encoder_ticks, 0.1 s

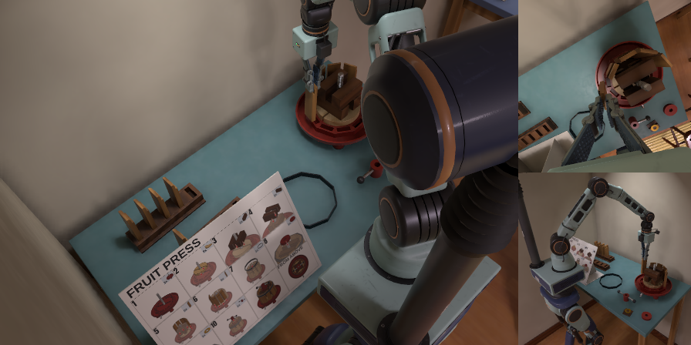R joints 28 36 2 93 -1 51 -13, 511 -233 998, 1 0 -100, -21 -98 0, 8. Torso joints 423. Base. Camera -132 437 1919, 47 -33 -82, -65 -75 -7
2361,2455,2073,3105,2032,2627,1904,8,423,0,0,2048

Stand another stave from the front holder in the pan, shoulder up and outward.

2375,2474,2065,3103,2037,2604,1908,0,423,0,0,2048
